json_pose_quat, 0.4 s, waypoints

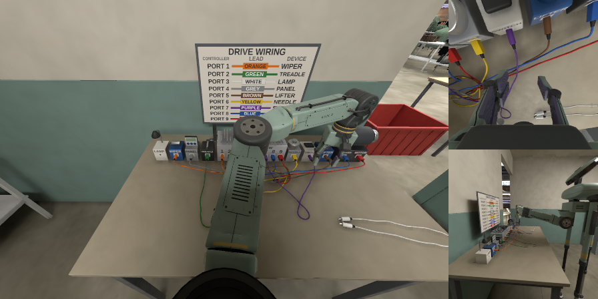R 698 -404 98, -1 0 -100, -28 -96 0, 56. Base. Head 0 40. Camera 241 0 541, 77 0 -64, 0 -100 0
{"arm": {"position": [0.698, -0.404, 0.098], "rotation": [0.002, -0.990, 0.139, 0.003], "gripper": 0.056}, "base": [0.000, 0.000, 0.000], "head": [0.000, 0.697]}

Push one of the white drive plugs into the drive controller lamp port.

{"arm": {"position": [0.653, -0.407, 0.101], "rotation": [-0.002, -0.889, 0.457, 0.011]}}
